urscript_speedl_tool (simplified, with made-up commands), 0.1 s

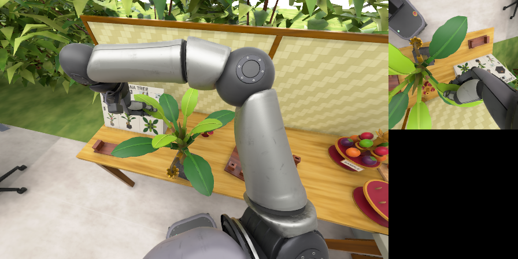R -137 297 310, 75 58 33, -64 75 14, 2, tips 13 31 105, 17 46 106, 3 44 104, -11 41 103. Base. Camera 744, 0 79 62, 100 0 0

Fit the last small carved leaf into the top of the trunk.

speedl(in_tool([0.017, -0.003, 0.027, -0.05, 0.00, 0.02]), a=5)
rq_move(255)
set_thumb([0.000, 0.000, 0.000])
set_index([0.000, 0.000, 0.000])
set_middle([0.000, 0.000, 0.000])
set_ring([0.000, 0.000, 0.000])
set_base([0.000, 0.000, 0.00])
